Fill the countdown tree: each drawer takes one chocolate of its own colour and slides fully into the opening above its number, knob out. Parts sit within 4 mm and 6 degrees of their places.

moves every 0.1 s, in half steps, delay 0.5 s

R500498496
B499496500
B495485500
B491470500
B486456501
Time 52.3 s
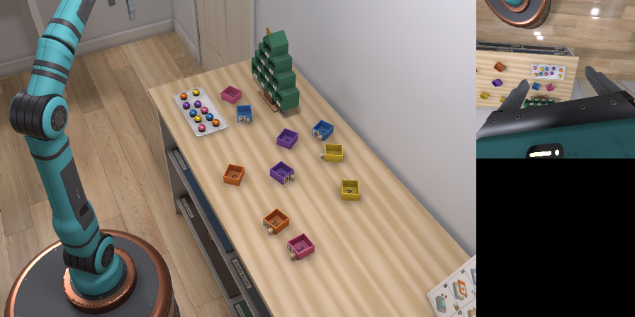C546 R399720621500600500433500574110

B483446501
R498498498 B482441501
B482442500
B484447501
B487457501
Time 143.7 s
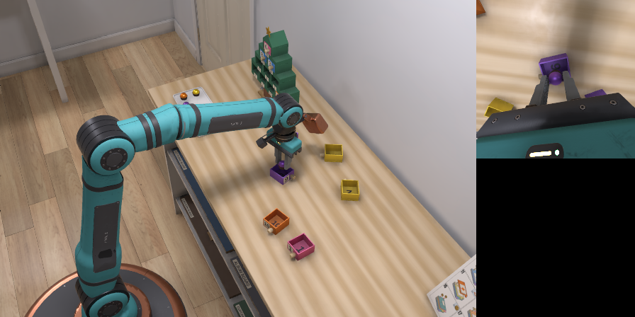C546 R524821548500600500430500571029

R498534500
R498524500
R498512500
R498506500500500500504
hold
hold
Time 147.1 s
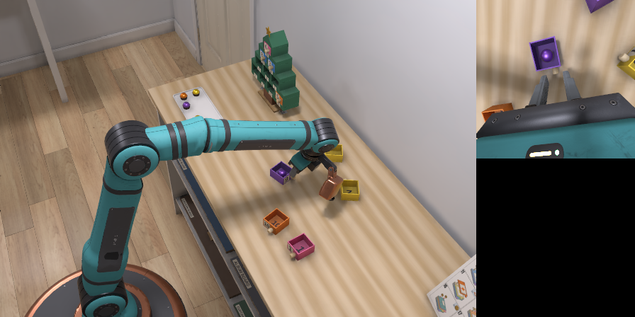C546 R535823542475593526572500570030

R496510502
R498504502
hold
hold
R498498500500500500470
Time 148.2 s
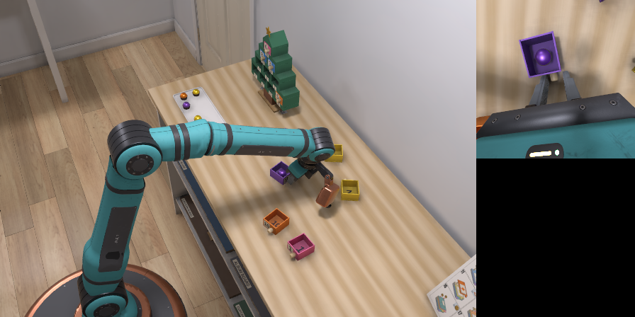C546 R534832543475593526572500570013

R494478503502484496500
R489468507507468495500
R485466508511454493500
R482466512513446494500
R478468515513442495500
R474470517508442499500
R470470518504438500500
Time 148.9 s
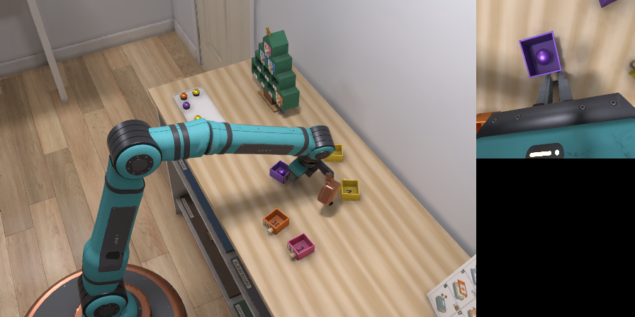C546 R533830543474593525565498576012

R467470522500436502500
R463470524500434502500
R460474527500434502500
R460474527500434502500
R460474529500434502500
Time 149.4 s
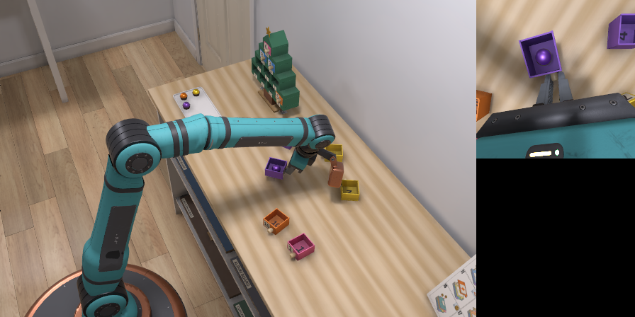C546 R529823547467592519525489596012

R460474531500434502500
R458476533500434502500
R457476535500434502500
R459478535500434502500
R459478537498432502500
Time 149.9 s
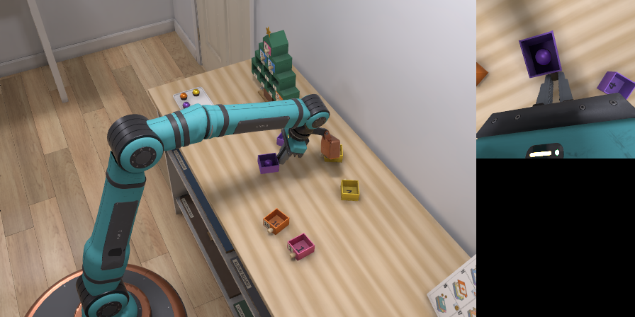C546 R521818553461592499473490596012

R461480540498432502500
R460480544498434500500
R462480546500434500500
R464482548500434500500
R465484552498432502500
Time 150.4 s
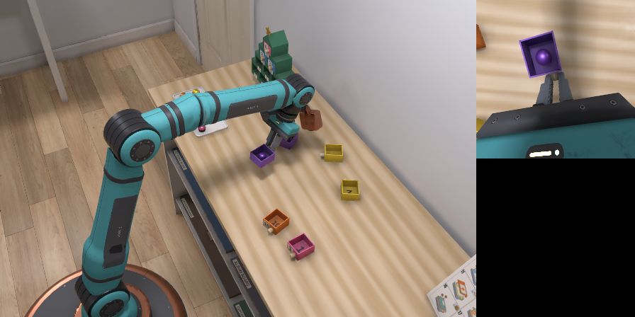C546 R512813560466591479429489569012

R467486556498434502500
R468486561498434500500
R472484563500434500500
R474486565498432500500
R476488568498432500500
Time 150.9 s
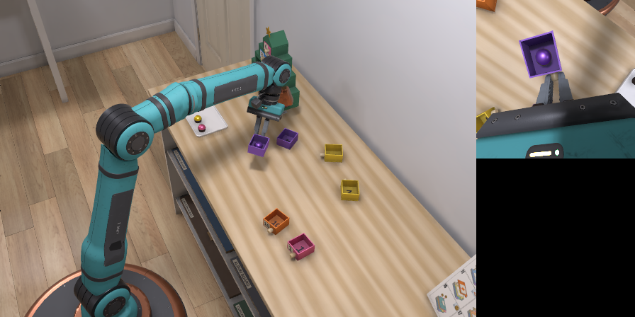C546 R504809571481591463403490523012

R475490570498432500500
R477488572500434500500
R479490572500434498500
R481490572500434498500
R483490571500434498500
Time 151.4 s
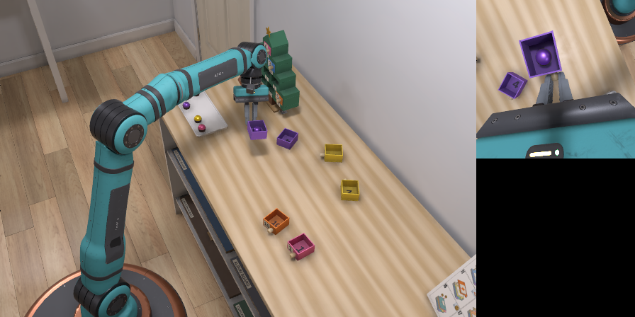C546 R498807586503590457405489471012

R485490571500434500500
R488492569500436500500
R490492565500436498500
R492492564500438498500
R495492560500438498500
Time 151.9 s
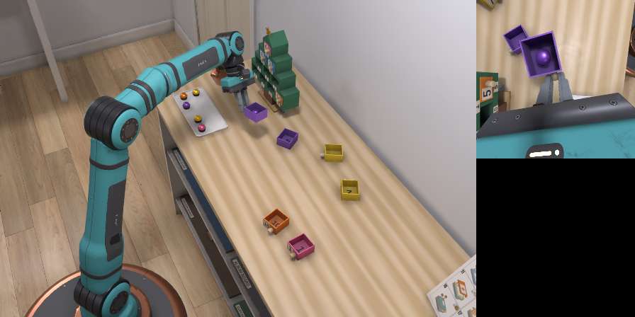C546 R493805603525590464432489427012

R499494558500440498500
R502494553502442498500
R506494549504444498500
R509494545508446499500
R513494544512448499500
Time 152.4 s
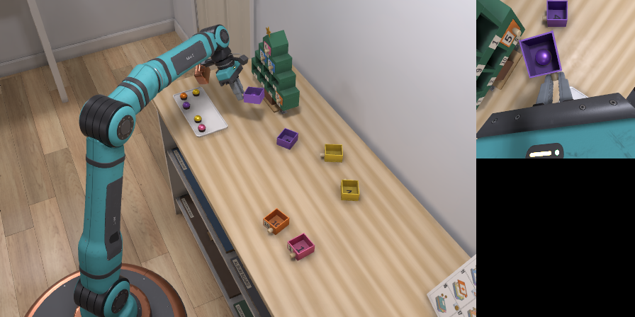C546 R491804618540589480476489404012

R516494538516452502500
R519494528516464502500
R518496520512476501500
hold
R506498503
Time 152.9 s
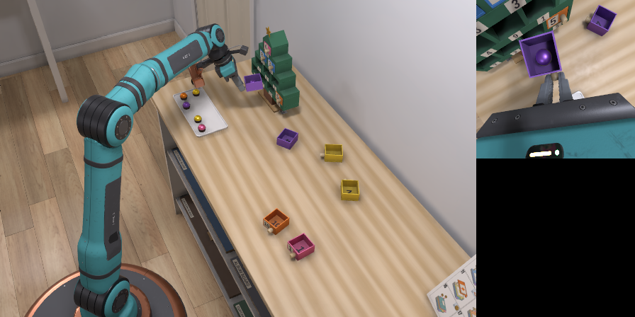C546 R492803630545589502519492402012

hold
hold
hold
R500496496
R501496494
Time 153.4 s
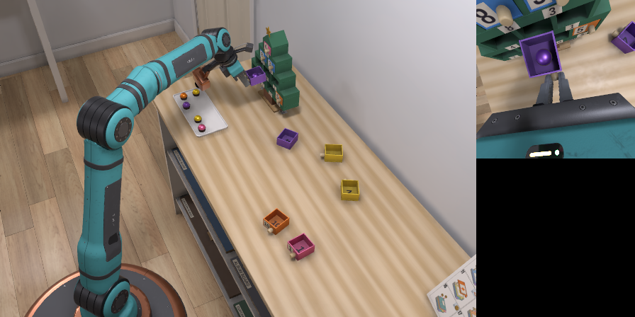C546 R495803635543589517537500407012

hold
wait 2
R508496501
R515498506500502500500
R517498506
R513498506
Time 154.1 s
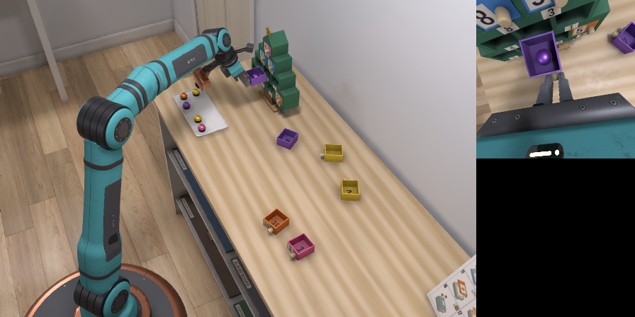C546 R495803634543589517536500407012

R505498505
R503500504
R505502505
R510496501500496502500
R520488500502492500500
R528484499502488496500
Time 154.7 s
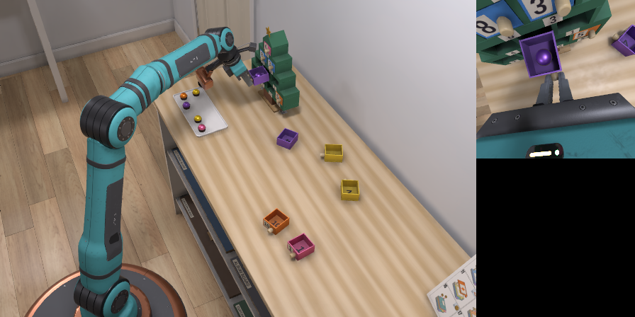C546 R498803636543589516536500407012

R530484502505490491500
R528490505505494489500
R525494509505498489500
R525496511505500489500
R527498511506500487500
